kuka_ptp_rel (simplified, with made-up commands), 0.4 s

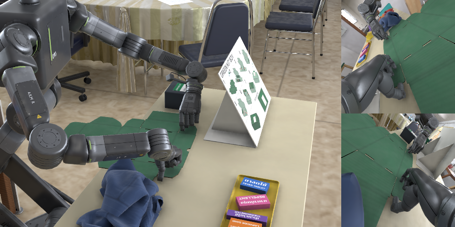R joints 41 44 -53 82 96 -60 -67, 455 -186 -1, 2 10 -99, 13 99 10, 30, tips 16 16 107, 16 78 108, 6 43 74, -10 40 66, -22 39 60. L joints 52 27 -59 63 97 -71 -80, 496 112 -1, -1 -10 -99, 13 99 -10, 30, tips 16 -15 107, 16 -78 107, 6 -44 75, -10 -40 66, -22 -39 60. Torso joints 315. Base. Camera 625 -1453 869, -10 88 -46, 99 12 0

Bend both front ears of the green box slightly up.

R: PTP_REL {A1 0.63, A2 -1.43, A3 -0.46, A4 -0.19, A5 -1.44, A6 0.76, A7 2.20}
R: GRIP(30.3)
L: PTP_REL {A1 0.74, A2 -0.82, A3 0.27, A4 -2.39, A5 0.39, A6 -1.06, A7 -1.94}
L: GRIP(30.2)
